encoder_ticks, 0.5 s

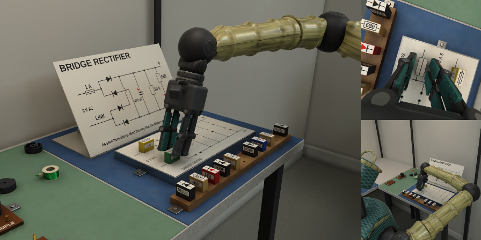R joints 102 21 85 95 105 70 -13, 735 149 37, 2 32 -95, 100 -7 0, 29. Torso joints 482. Camera 273 791 410, 53 -77 -36, -82 -58 2
3209,2290,3019,3131,3248,2848,1899,29,482

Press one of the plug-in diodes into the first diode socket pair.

3262,2321,3008,3191,3237,2839,2074,29,482
